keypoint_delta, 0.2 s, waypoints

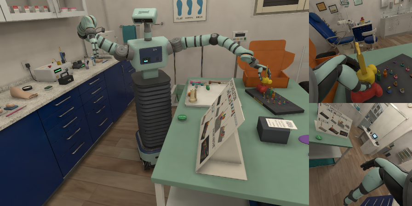R -369 204 1164, 0 100 0, 25 0 -97, 81, tips 13 -10 103, 18 89 104, 3 90 105. L 732 476 1246, 2 85 -53, -100 -1 -5, 35, tips 13 -14 105, 18 -61 105, 3 -61 106. Base. Camera 600, -3 44 90, 100 8 0

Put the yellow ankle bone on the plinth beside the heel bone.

R500500500500500500500500500t500500500 L500516499514502502486502501t503470491i499520494m501511497 B500500499
